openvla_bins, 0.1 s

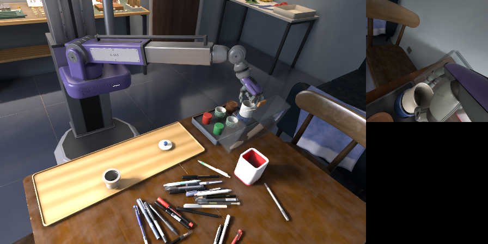R 300 -86 1017, -12 76 63, 86 40 -32, 51, tips 15 14 122, 24 80 123, 6 80 123, -8 29 64, -17 31 56. Base. Camera 682, 10 -76 -64

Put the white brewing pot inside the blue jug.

128 130 129 128 128 128 98 128 128 128 128 128 128 128 128 128 128 128 128 128 128 128 128 128 128
